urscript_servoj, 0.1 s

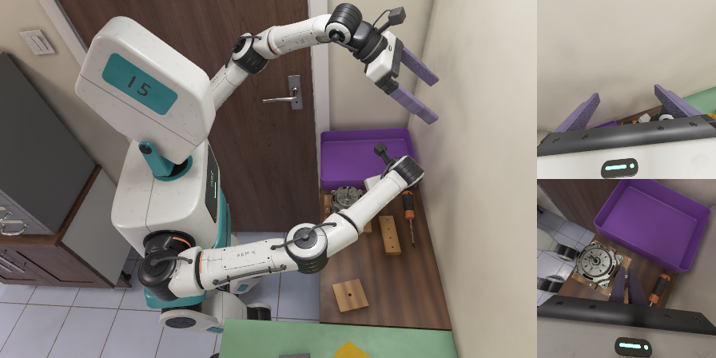R joints 92 2 -91 37 -62 79 -67, 596 45 118, -8 48 -87, 99 16 0, 8. L joints 128 10 -98 51 -78 65 22, 688 23 467, 71 -29 -65, -38 -92 0, 128. Torso joints 283. Base. Camera 347 -581 970, -6 66 -75, 99 -8 -15
servoj([1.6052, 0.0416, -1.5836, 0.6536, -1.0795, 1.3797, -1.1629]) # right
rq_move(240) # right
servoj([2.2256, 0.1776, -1.7120, 0.8881, -1.3558, 1.1419, 0.3861]) # left
rq_move(0) # left
set_torso([0.283])
set_base([0.000, 0.000, 0.0000])

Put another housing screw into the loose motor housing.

servoj([1.6393, -0.0837, -1.5599, 0.5489, -1.0642, 1.4569, -1.2271]) # right
rq_move(255) # right
